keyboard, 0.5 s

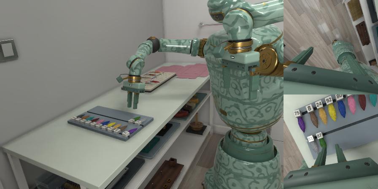R -88 413 1013, -17 97 -18, -75 -1 67, 29. L 282 240 645, 4 100 1, -26 0 97, 110. Base. Camera 490, -3 33 94, 100 10 0

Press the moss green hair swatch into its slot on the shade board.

R> d5 f1 s40 i1 q6 l1
